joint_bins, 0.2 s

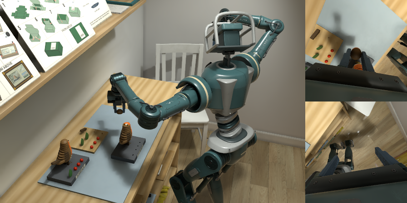R joints 4 123 30 119 -45 99 -139, 287 -302 1187, 0 0 -100, 0 -100 0, 110. L joints 64 101 -55 115 -76 86 -24, 340 447 1023, 16 -14 -98, -65 -76 0, 32. Torso joints 383. Base. Camera -827 1312 1979, 62 -58 -53, -68 -74 2

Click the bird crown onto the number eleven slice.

128 128 128 128 128 128 128 255 140 159 118 135 147 136 67 47 128 128 128 128
